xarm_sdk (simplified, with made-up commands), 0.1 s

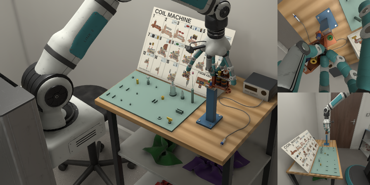R 671 -121 237, 0 0 -100, 98 19 0, 7, tips 0 -11 145, 90 -29 145, 8 8 146, -5 10 146, -89 -29 145. Base. Camera -444 -944 1162, 54 60 -59, 71 -70 -6
arm.set_servo_cartesian([671.0, -120.8, 237.0, 179.8, 0.0, 101.1])
arm.set_gripper_position(37)
arm.move_thumb(0.0, -11.3, 145.3)
arm.move_index(89.9, -29.3, 145.0)
arm.move_middle(8.2, 8.2, 146.0)
arm.move_ring(-5.2, 10.1, 145.8)
arm.move_little(-88.7, -29.3, 145.1)
base.move(0.0, 0.0, 0.0)

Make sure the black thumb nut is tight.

arm.set_servo_cartesian([671.4, -121.4, 239.0, 179.8, 0.0, 94.6])
arm.set_gripper_position(70)
arm.move_thumb(0.0, 14.1, 125.9)
arm.move_index(89.7, -29.3, 145.1)
arm.move_middle(-11.8, -9.8, 127.0)
arm.move_ring(7.9, -10.9, 128.7)
base.move(-0.2, 0.2, 0.0)
